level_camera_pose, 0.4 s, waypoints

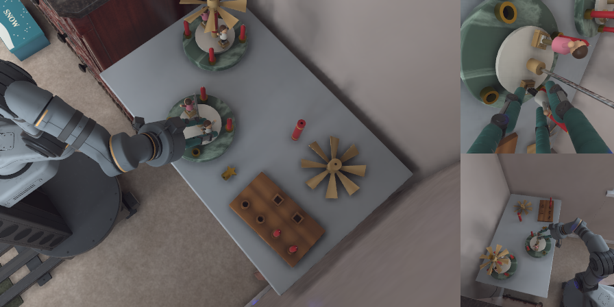R -64 965 371, 54 71 44, -26 -36 90, 39. Camera 1051, 0 95 31, 100 0 0
R484741343554571544474464590039

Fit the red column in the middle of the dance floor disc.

R481733340555570545484456588039
